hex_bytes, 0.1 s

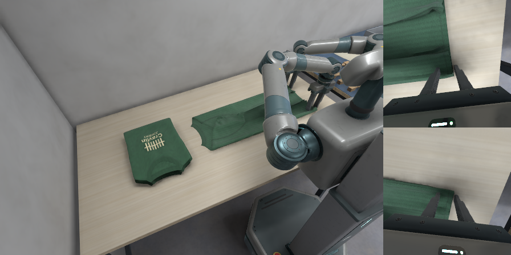R 538 878 1155, -6 100 -3, 93 7 37, 46. L 617 878 955, -6 100 -2, 93 7 37, 46. Base. Camera 897, -6 72 69, 100 9 0

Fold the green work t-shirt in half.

80180181E800800800A45801800814800800800A3D800800800
